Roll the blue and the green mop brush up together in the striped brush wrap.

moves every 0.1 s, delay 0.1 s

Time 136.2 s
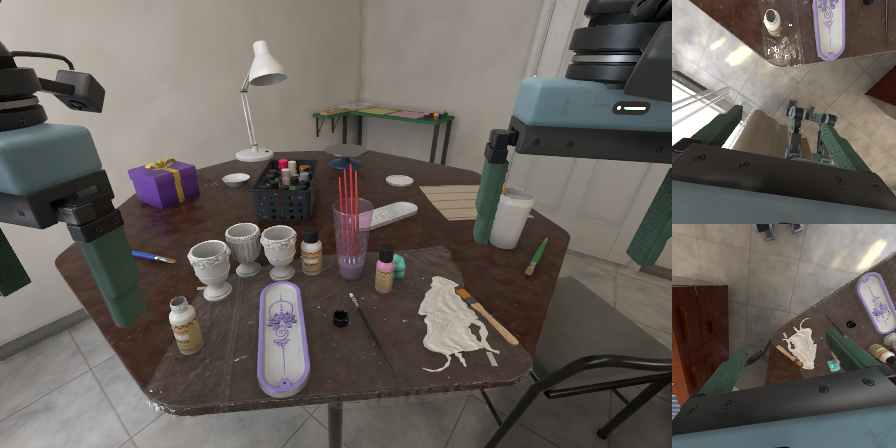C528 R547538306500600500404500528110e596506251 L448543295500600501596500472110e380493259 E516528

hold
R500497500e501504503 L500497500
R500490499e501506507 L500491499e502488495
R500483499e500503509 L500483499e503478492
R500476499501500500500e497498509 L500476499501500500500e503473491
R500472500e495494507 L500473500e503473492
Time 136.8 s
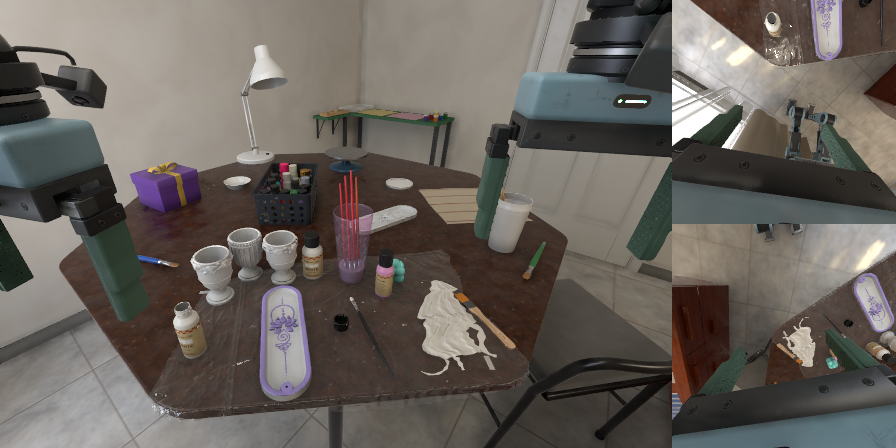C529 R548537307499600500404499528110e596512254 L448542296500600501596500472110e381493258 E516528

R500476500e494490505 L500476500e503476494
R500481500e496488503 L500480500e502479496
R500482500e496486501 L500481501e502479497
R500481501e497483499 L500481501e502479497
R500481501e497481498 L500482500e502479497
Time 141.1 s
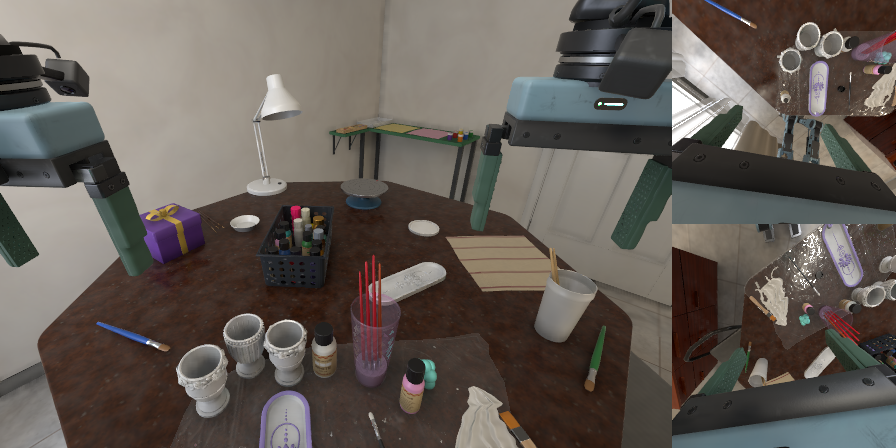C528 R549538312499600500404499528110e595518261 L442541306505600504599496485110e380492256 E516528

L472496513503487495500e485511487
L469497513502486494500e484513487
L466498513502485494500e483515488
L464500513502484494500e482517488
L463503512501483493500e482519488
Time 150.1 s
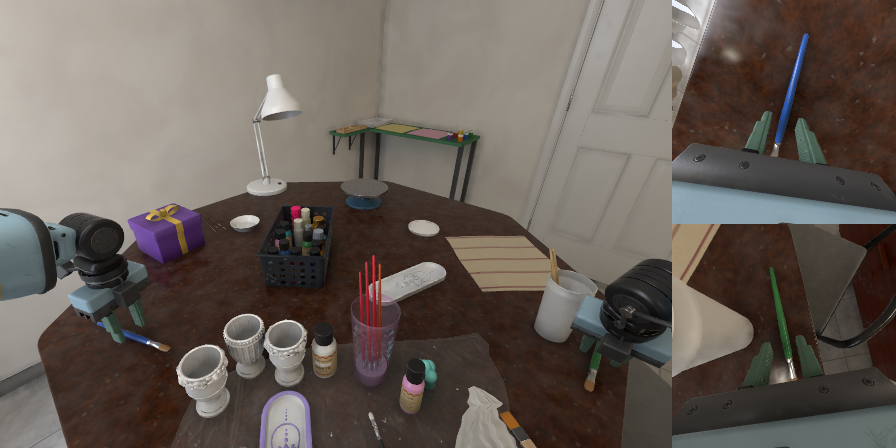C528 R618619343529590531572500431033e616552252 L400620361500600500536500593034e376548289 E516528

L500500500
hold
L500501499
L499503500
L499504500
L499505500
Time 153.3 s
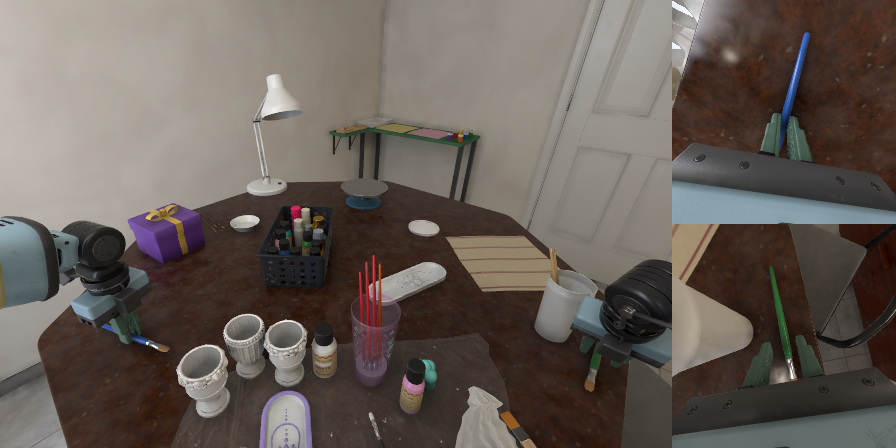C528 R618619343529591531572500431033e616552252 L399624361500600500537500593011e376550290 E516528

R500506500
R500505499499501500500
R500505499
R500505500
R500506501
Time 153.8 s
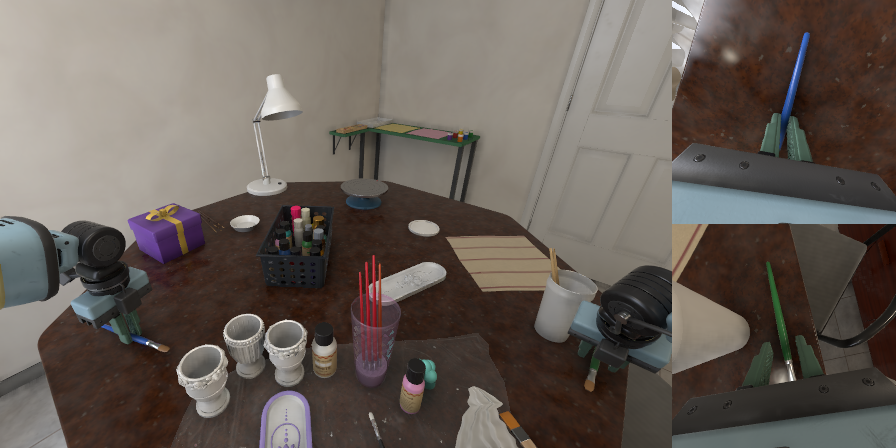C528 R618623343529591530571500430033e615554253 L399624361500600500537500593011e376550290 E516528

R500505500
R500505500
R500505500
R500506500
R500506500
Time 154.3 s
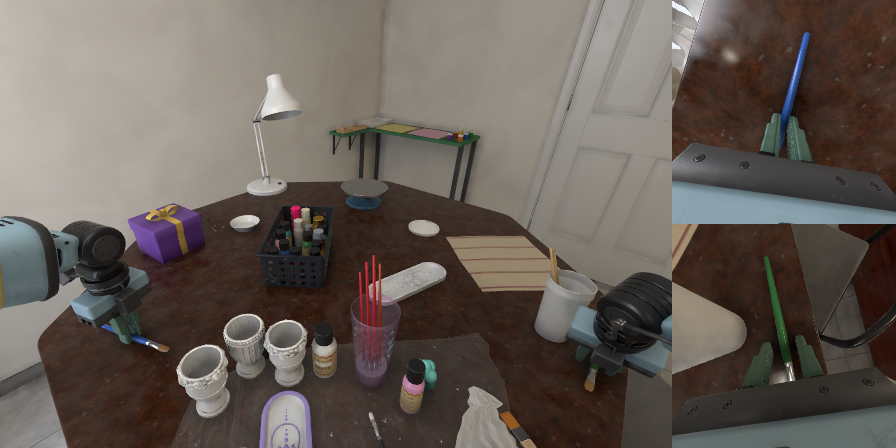C528 R618625343530591530571500430033e614555253 L399624361500600500537500593011e376550290 E516528

R500500500
hold
hold
hold
hold
hold
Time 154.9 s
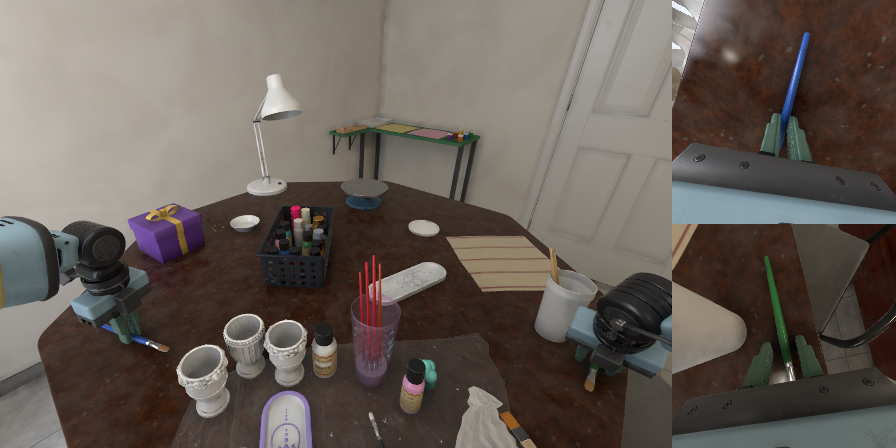C528 R618625343530591530571500430033e614555253 L399624361500600500537500593011e376550290 E516528

R500500500500500500467
hold
hold
hold
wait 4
R498493498 L500493500
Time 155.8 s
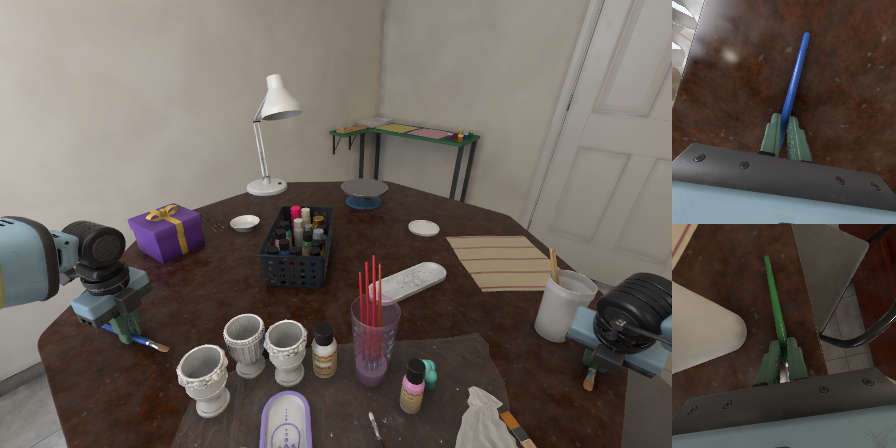C528 R618625343530591530571500430011e614555253 L399624361500600500537500593011e376550290 E516528

R495485495 L500485499
R491473491 L500473498
R488464487 L499463497
R485458483500497500500 L501455495
R482457478500494500500 L505453492500501500500
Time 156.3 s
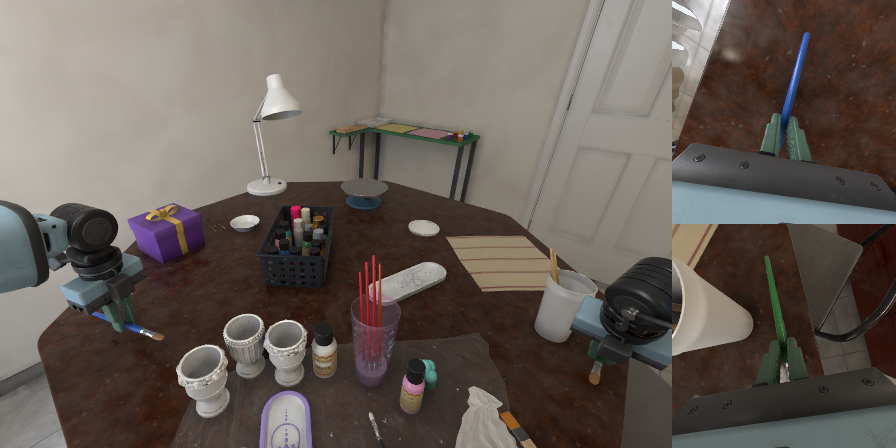C528 R614612339529591530572500430011e619547248 L399610360500600501537500593011e373546287 E516528

R479461473500489500500 L513456486500503500500e495486492
R476466468500483500500 L521463480499504500500e495487492
R473472463499477500500 L529472473499505500500
R472477460499472500500e518490466 L534480469499506499500
R471479460499470500500e516491466 L536483467500507499500
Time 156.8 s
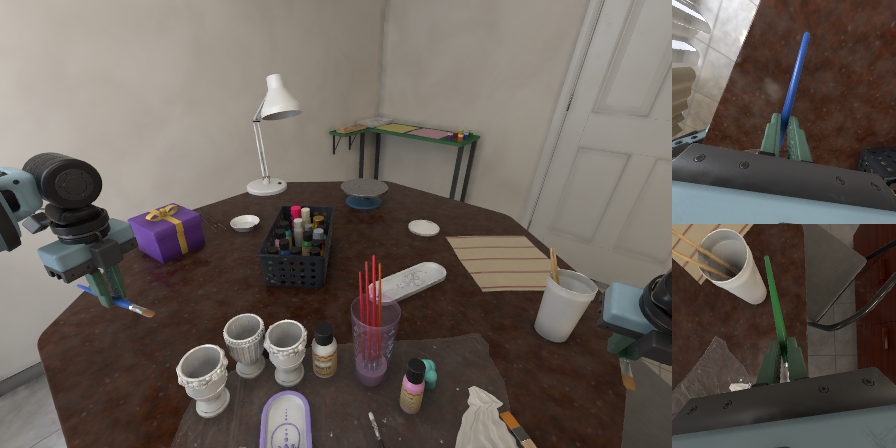C528 R602594324521590537587500450011e627540236 L407591351499600501542500591011e371541283 E516528

R471480460499469501500e515493465 L537484467499507500500
R471482459499469501500 L537486467499507500500
R471480460500469500500 L538484468500507499500
R471481459500469500500 L537486467499507499500
R471480459499469500500 L537485467499507500500
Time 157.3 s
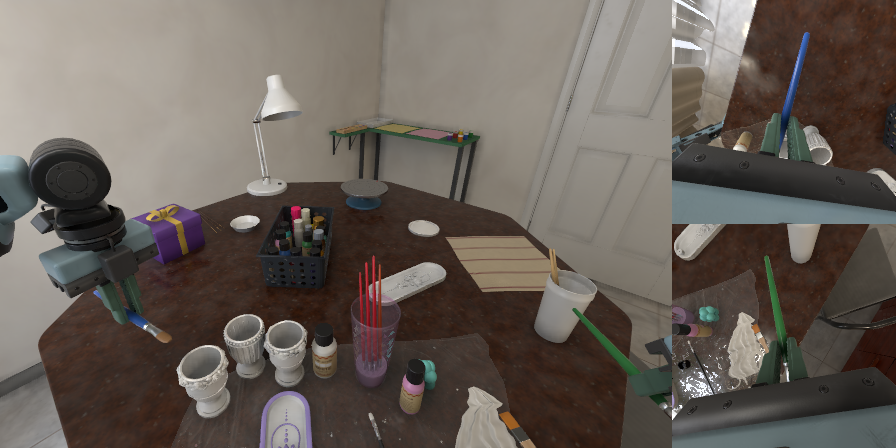C528 R587584303499590543600500504011e634538219 L426583333500600501554499584011e370539281 E516528

R471480458499470500500 L538485467499507500500
R472480458499470501500 L538484467499507499500e513485510
R473481460499472501500e502496482 L537484467499507499500e514483511
R476483464499475500500e501494487 L536485467500507500500e517484513
R482487473500482500500 L534486470500506500500e517483512
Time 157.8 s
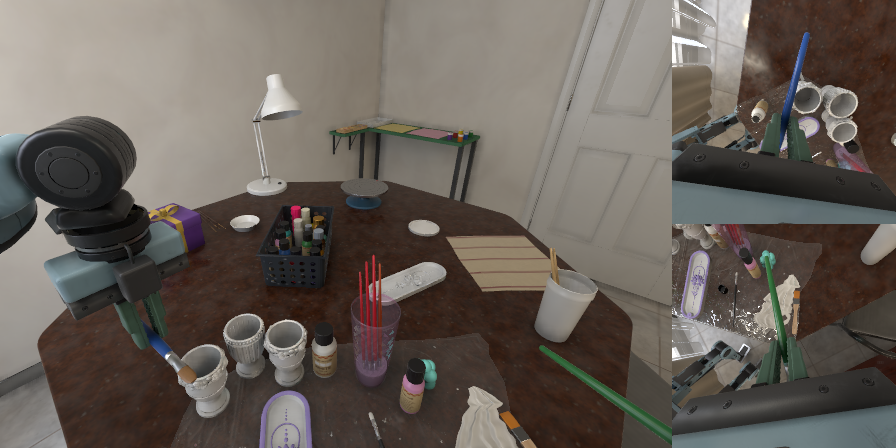C528 R572572281477591536584500555011e637537207 L446575315500600500564500577011e375532286 E516528

R488492483500488501500 L529488474499505499500
R494496492499494501500 L522491481499504499500
R498498498 L515494488500503500500
R499499500500499500500 L507497494
L502499498
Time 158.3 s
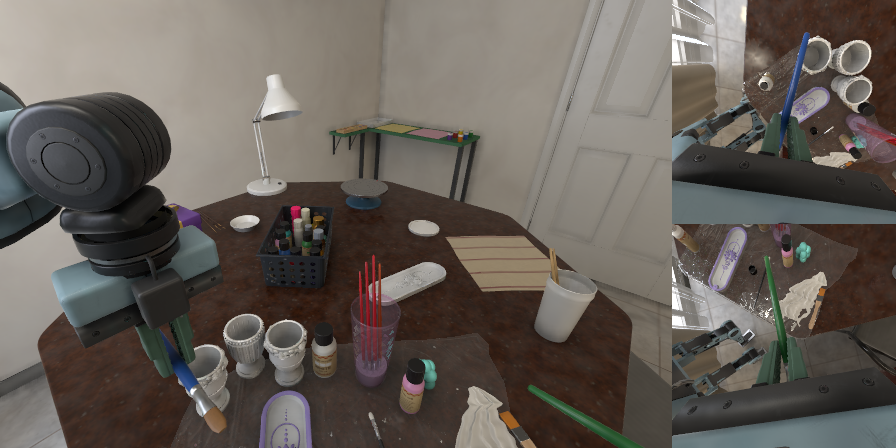C528 R566568272470591530571501570011e637536204 L460569302500600500571500571011e384525291 E516528

hold
hold
E498500
E486501
E463503
E432506
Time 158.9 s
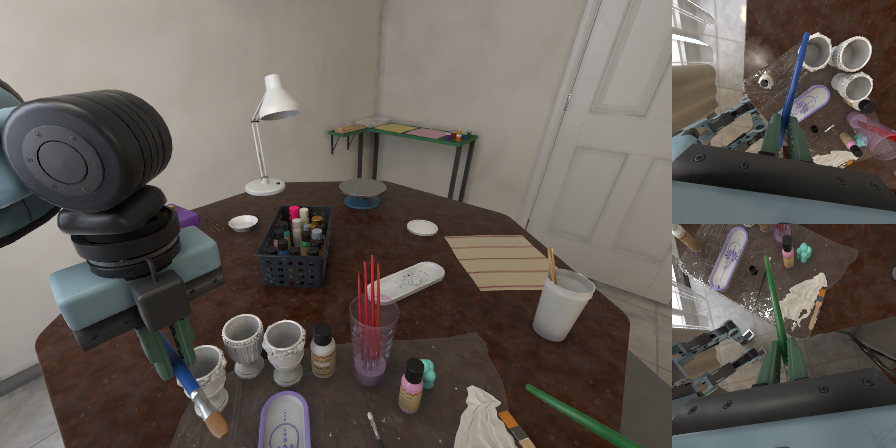C529 R565568273469591530570500572011e637536206 L459569301500600500570500571011e384525290 E515528

E401509
E374512
E354513
E342514
E338514
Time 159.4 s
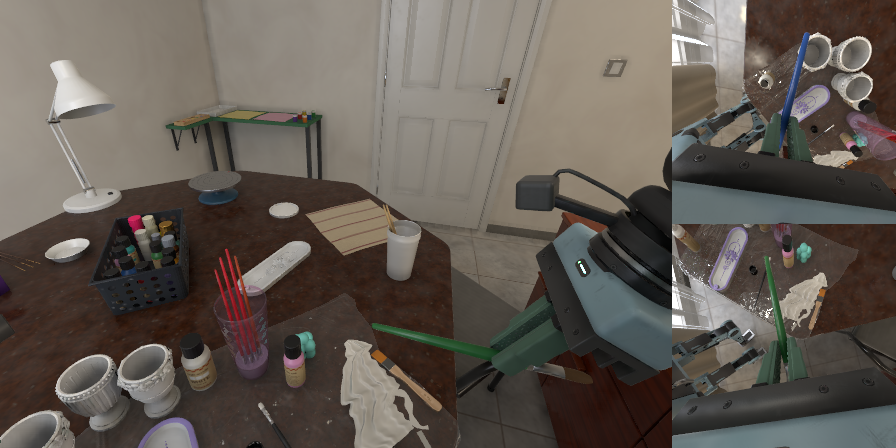C532 R526567303458591507516500599011e624535289 L424568265500600500516500599011e368523213 E480531

E344514
E359513
E382511
E412508
E446505
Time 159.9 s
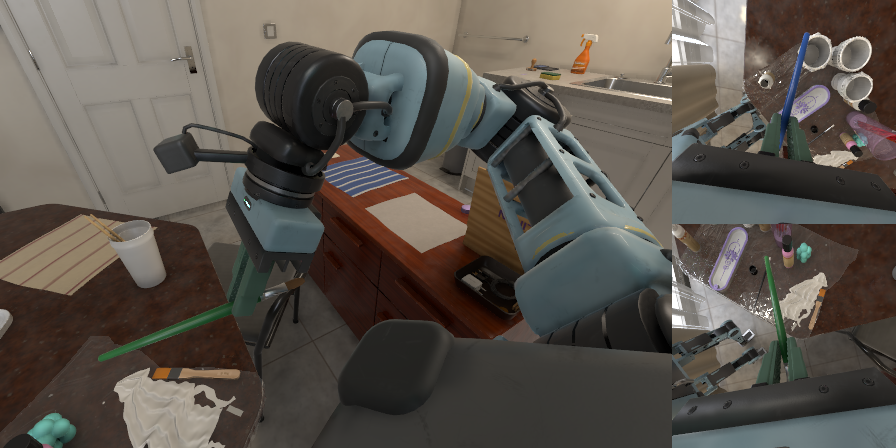C536 R465565301465591476443500582011e545533359 L418566202500600500443500582011e415522126 E436535

hold
hold
hold
hold
hold
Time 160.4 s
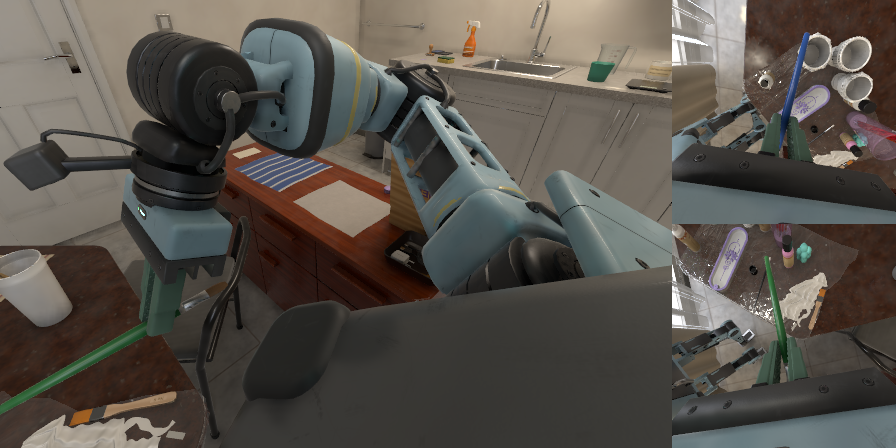C536 R456565296469591471432500573011e526533364 L422566191500600500432500574011e430521115 E428536

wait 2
B500498496
B500495489
B501491480
B501486471
B501482462
B501478453
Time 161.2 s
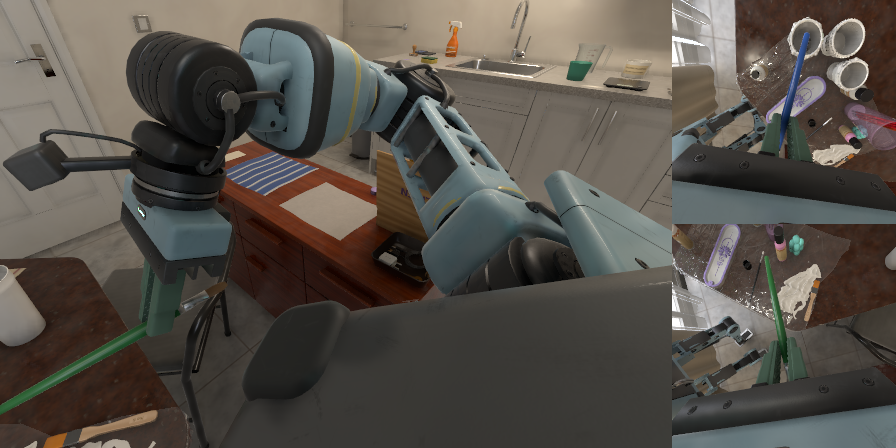C536 R456565296469591471432500573011e527533365 L422566191500600500432500574011e430521116 E428536

B501475446
B501472439
B501469433
B501466428
B500464425
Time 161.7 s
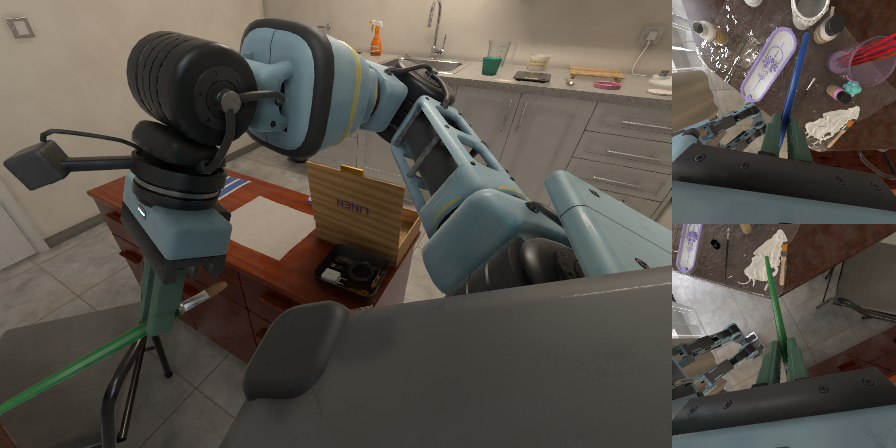C536 R456565296469591471432500573011e527533365 L422566191500600500432500574011e430521116 E428536

B500463422
B500463419
B500462418
B500462418
B501463419
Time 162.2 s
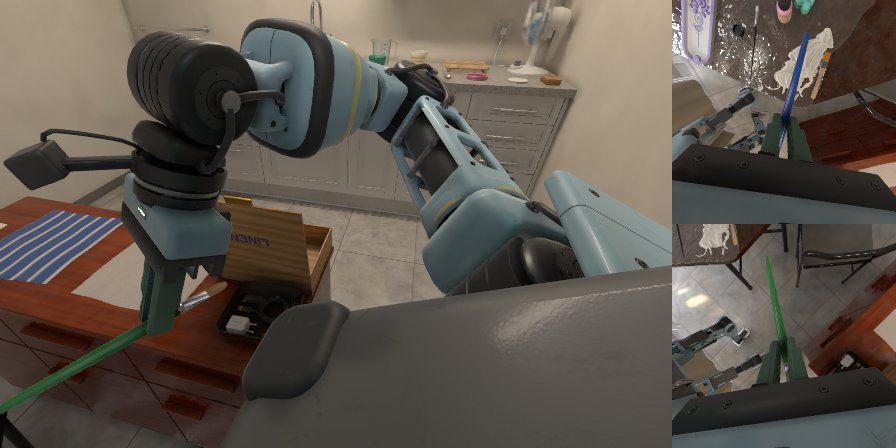C536 R456565296469591471432500573011e527533364 L422566191500600500432500574011e430521115 E428536

B501464421
B500465425
B500467430
B501470435
B501473441
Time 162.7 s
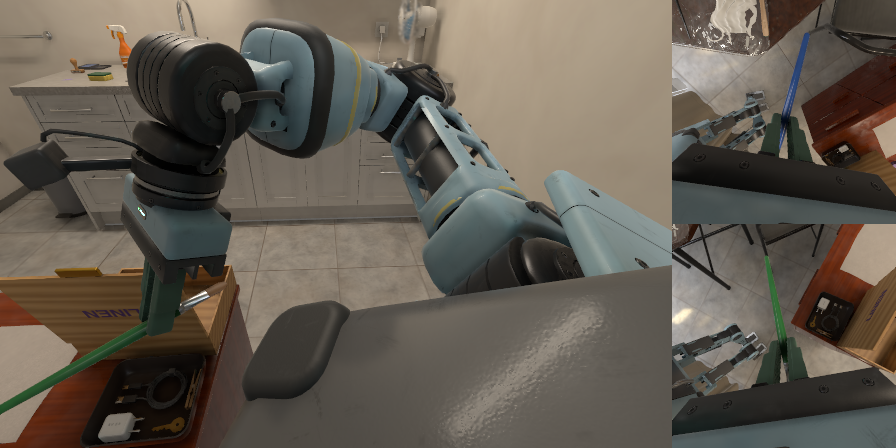C536 R456565296469590471432500573011e530533366 L422566191500600500432500574011e427521119 E428536

R499500499 B501476447
B501479455
B501483463
B501487472
B501491481
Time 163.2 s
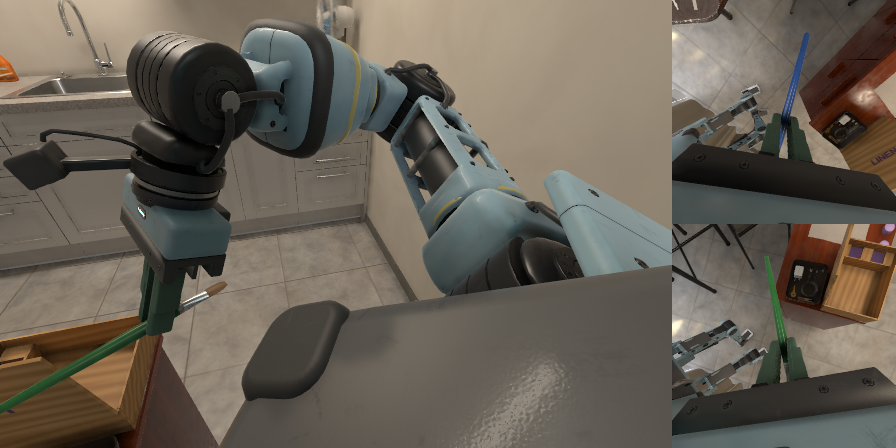C537 R456565296469590471432500573011e528533365 L422566191500600499432500574011e429521116 E428536

B500495491
hold
hold
hold
hold
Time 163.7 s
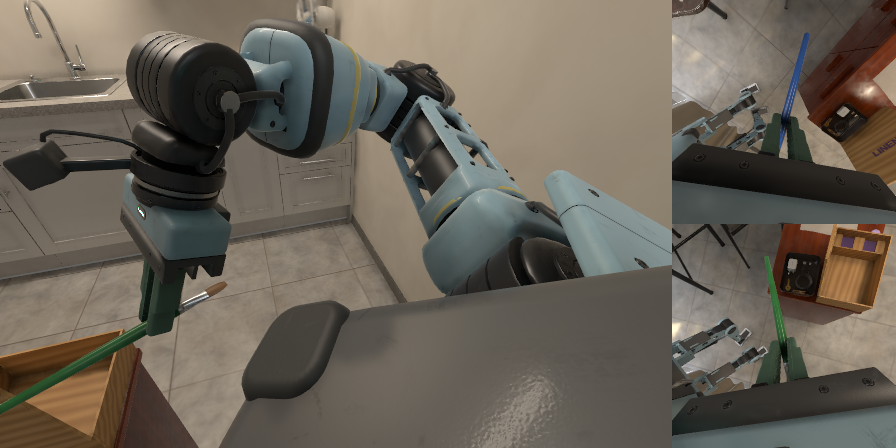C536 R456565296469591471432500573011e526533364 L422566191500600500432500574011e430521115 E428536

hold
hold
hold
E502500
E516502
E541504
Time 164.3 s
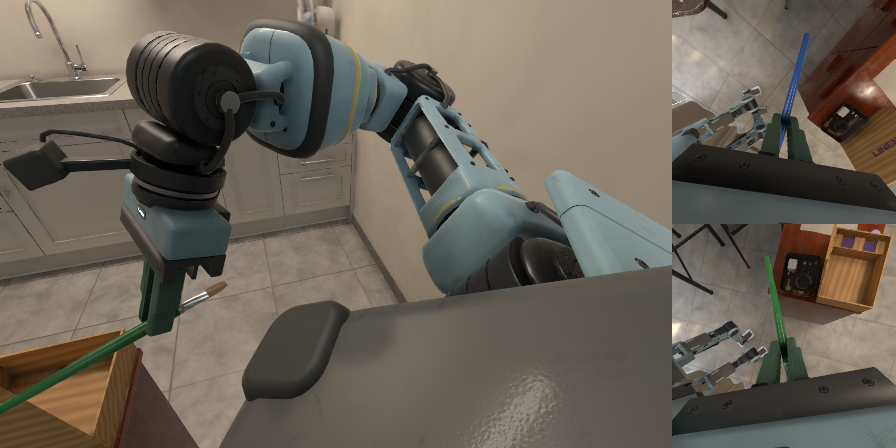C536 R456565296469591471432500574011e527533364 L422566191500600500432500574011e429521115 E428536

E572508
E603511
E629514
E648516
E658517
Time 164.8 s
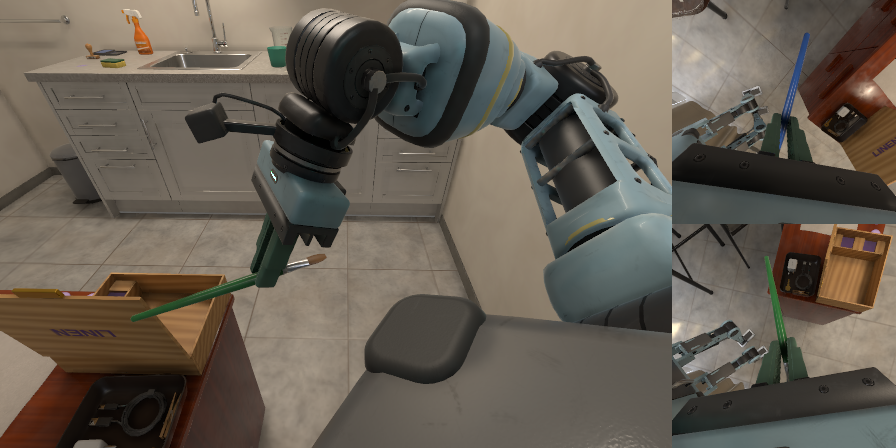C539 R492564309459591488473500596011e586532337 L414565231500600500473500596011e386520160 E455539

E658517
E648516
E630514
E605511
E573507
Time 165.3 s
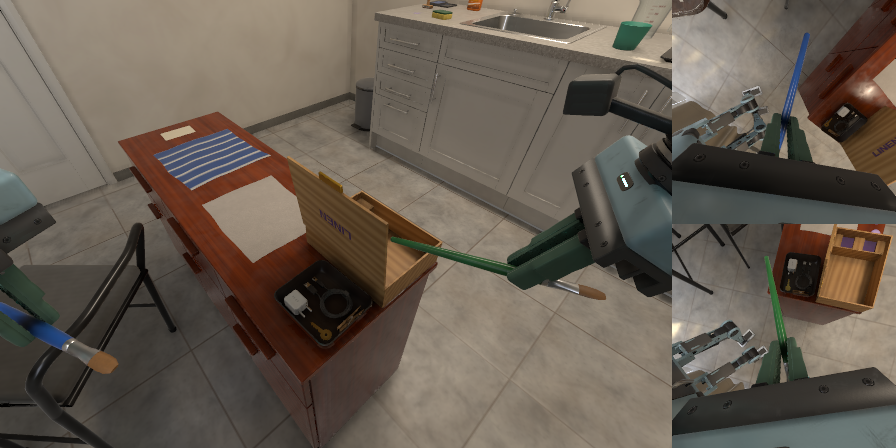C544 R548562293462591519545500589011e637530251 L438563287500600500545500589011e370518254 E497544

hold
hold
hold
hold
hold
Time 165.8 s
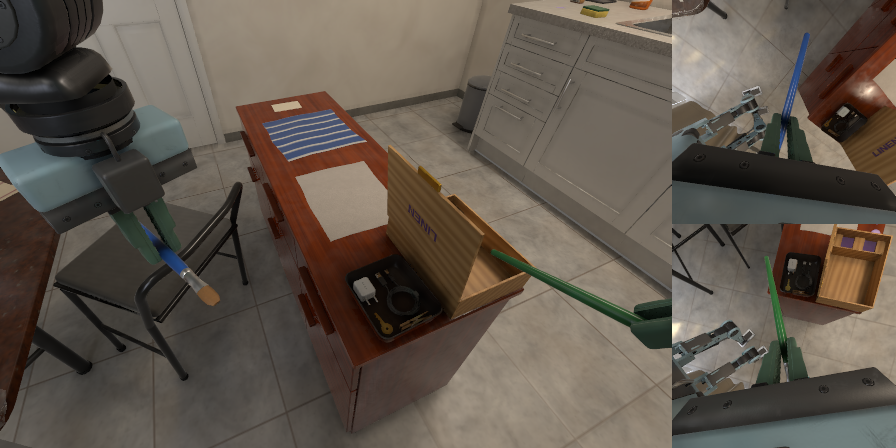C545 R563562279468591528566500575011e638529216 L455562301500600500566500575011e380518286 E512545

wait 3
B501499500
B502497501
B503495502
B503493502
B504492502
B506490503
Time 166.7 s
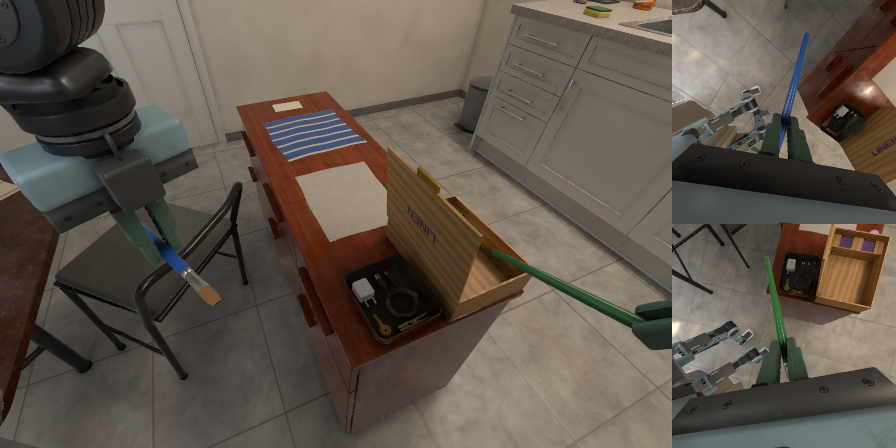C545 R563562279468591528566500575011e638529216 L455562301500600500566500575011e380518286 E512545

B507488503
B508486504
B509485504
B509483505
B510481505
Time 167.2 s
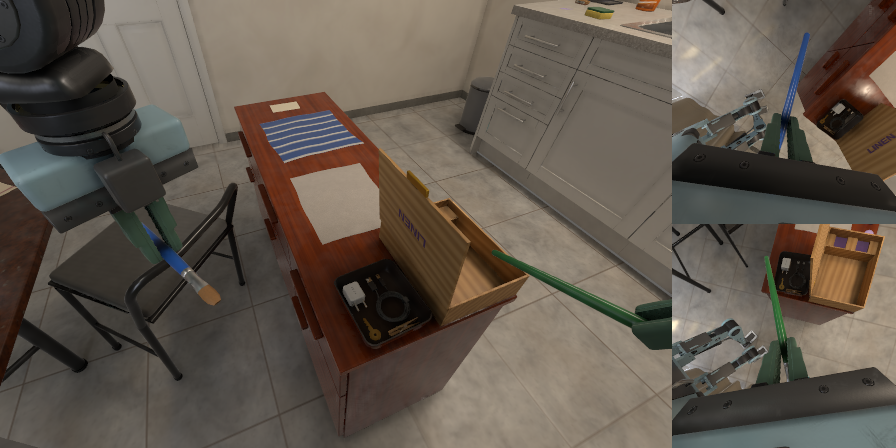C545 R563562279468591528566500575011e638529216 L455562301500600500566500575011e380518286 E512545

B511480506
B512479506
B513477507
B514475507
B515474507
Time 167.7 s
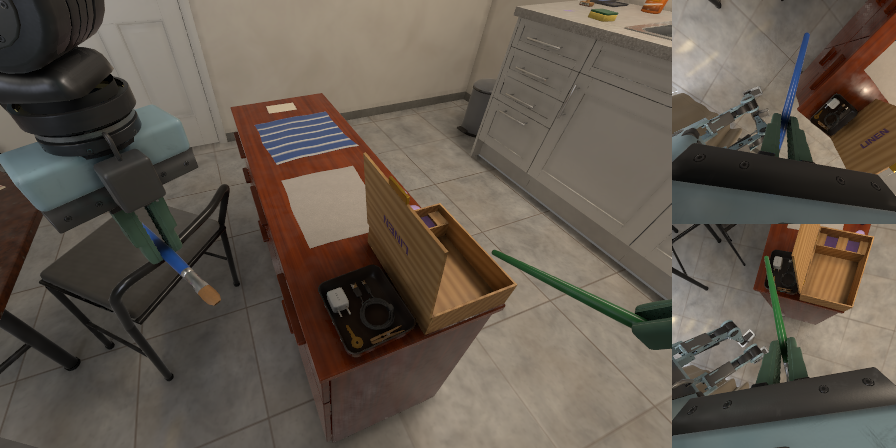C545 R563562279468591528566500575011e638529216 L455562301500600500566500575011e380518286 E512545

B516473507
B517472508
B517470509
B517469509
B518468509
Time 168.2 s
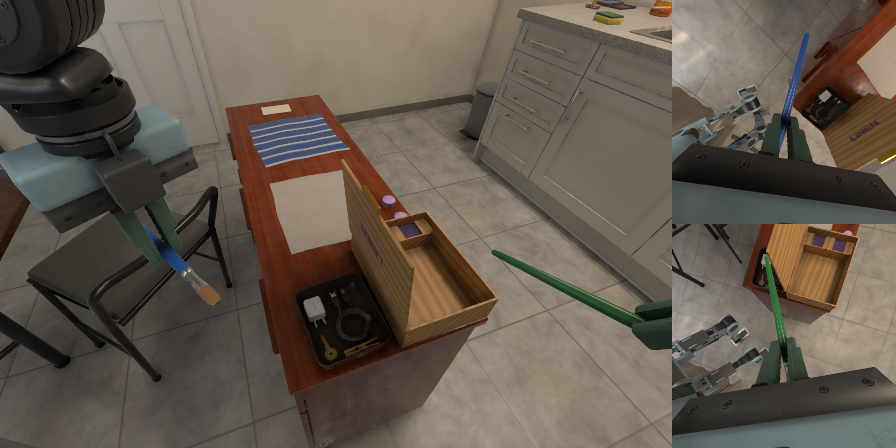C545 R563562279468591528566500575011e638529216 L455562301500600500566500575011e380518286 E512545

B519467509
B520465510
B520464510
B521464510
B521463511
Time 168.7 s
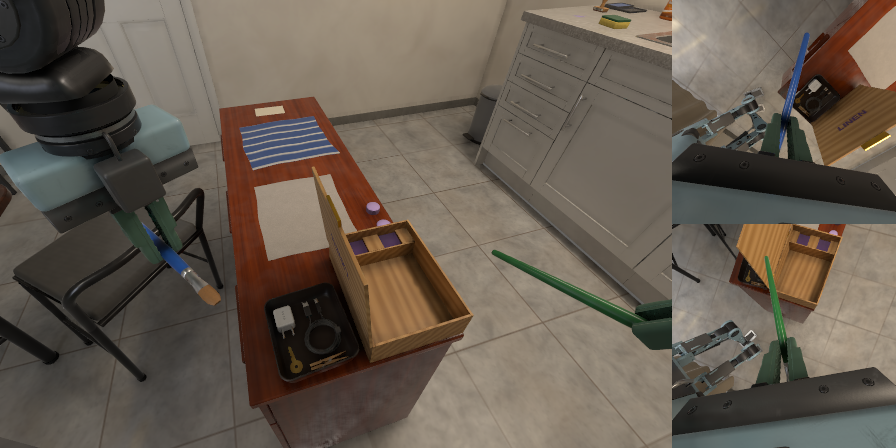C545 R563562279468591528566500575011e638529216 L455562301500600500566500575011e380518286 E512545

B521463511
B522462511
B522461511
B523460511
B523460511
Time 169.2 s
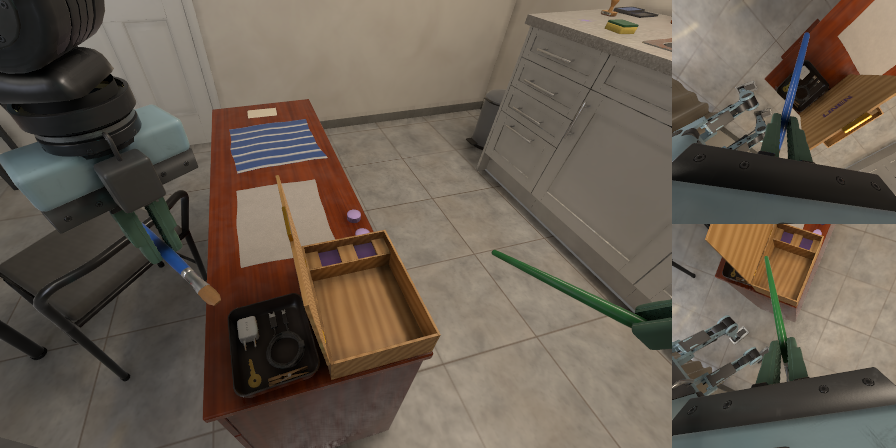C545 R563562279468591528566500575011e638529216 L455562301500600500566500575011e380518286 E512545

B523460511
B523460512
B523459512
B523459512
B524459511
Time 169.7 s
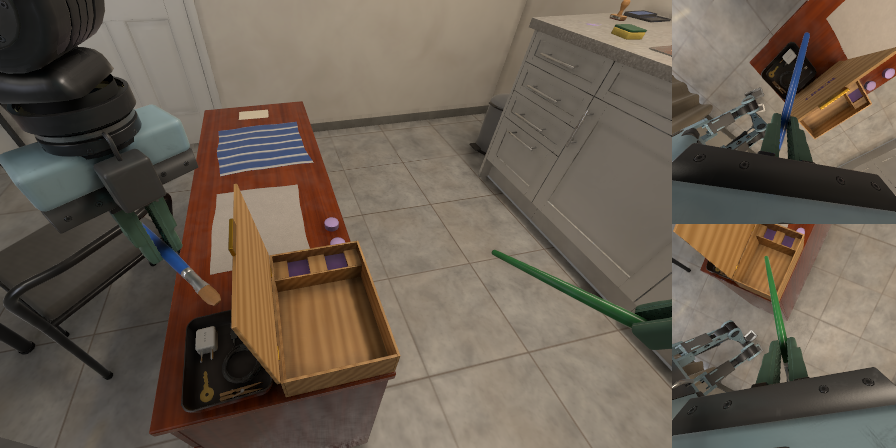C545 R563562279468591528566500575011e638529216 L455562301500600500566500575011e380518286 E512545

B524459511
B524459512
B523459512
B523459512
B523460511
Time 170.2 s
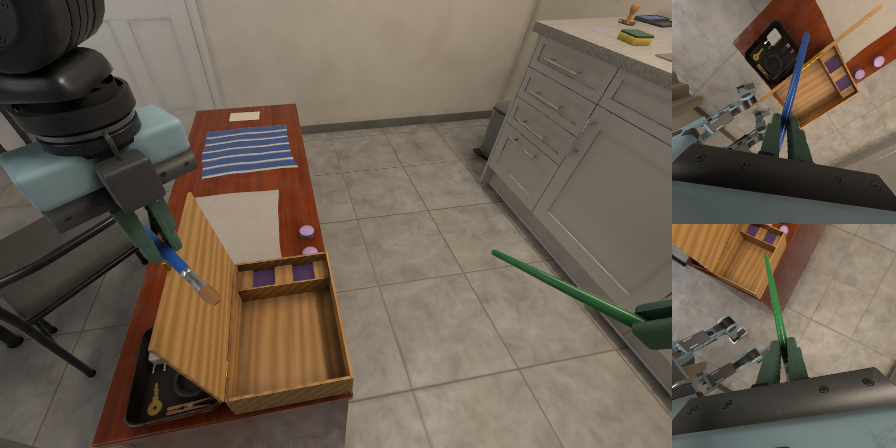C545 R563562279468591528566500575011e641529217 L455562301500600500566500575011e382518286 E512545

B523460511
B522461511
B522461511
B522462511
B522462511
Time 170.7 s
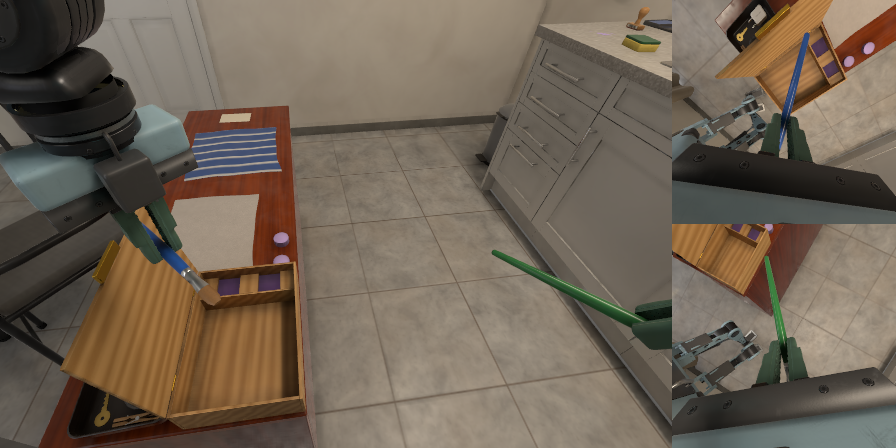C545 R563562279468591528566500575011e640529217 L455562301500600500566500575011e382518286 E512545

B521463511
B520464510
B520465510
B519466509
B519467509
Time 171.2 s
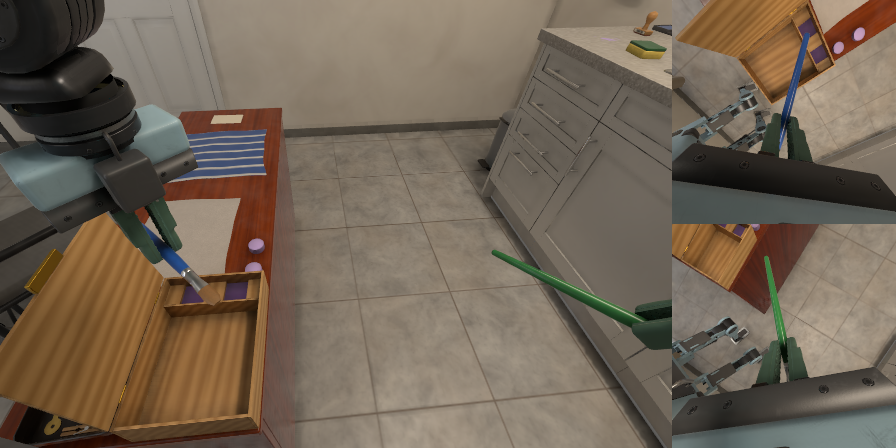C545 R563562279468591528566500575011e638529216 L455562301500600500566500575011e380518286 E512545

B518468509
B518469509
B517471509
B516472508
B515473507
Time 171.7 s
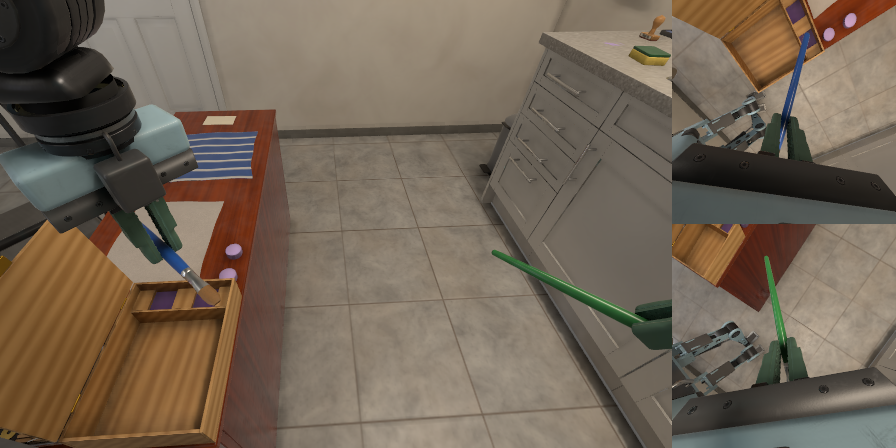C545 R563562279468591528566500575011e638529216 L455562301500600500566500575011e380518286 E512545

B515474507
B514476507
B513477507
B512479506
B511480506
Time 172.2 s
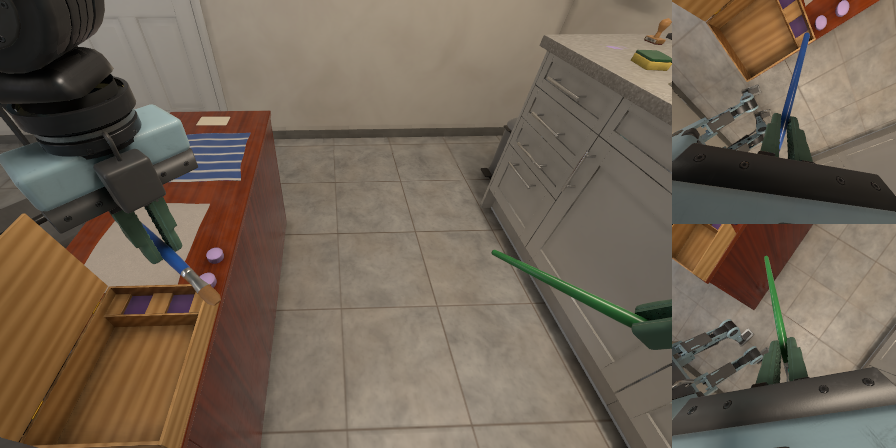C545 R563562279468591528566500575011e638529216 L455562301500600500566500575011e380518286 E512545

B510482505
B509483505
B508485504
B508487504
B507489503
